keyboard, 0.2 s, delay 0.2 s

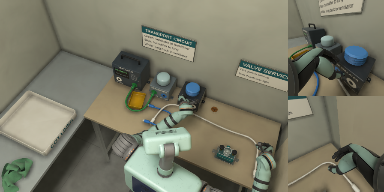R 600 1367 680, -26 66 71, 97 17 20, 23, tips 13 22 104, 20 57 106, 5 57 105. L 241 1417 1034, 52 72 46, 65 2 -76, 32, tips 13 -17 105, 20 -61 105, 5 -62 105. Base. Camera 1569, -2 80 60, 100 3 0

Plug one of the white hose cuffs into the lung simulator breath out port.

R> x1 L> a14 f2 s1 e8 j1 z2
